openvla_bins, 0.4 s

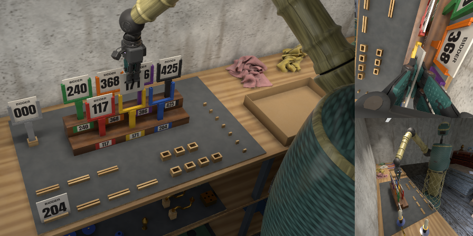R -170 -153 1396, -8 74 66, -46 -62 64, 2. Base. Camera 1121, 8 -75 -66

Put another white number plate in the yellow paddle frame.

127 131 131 128 128 128 0 128 128 128
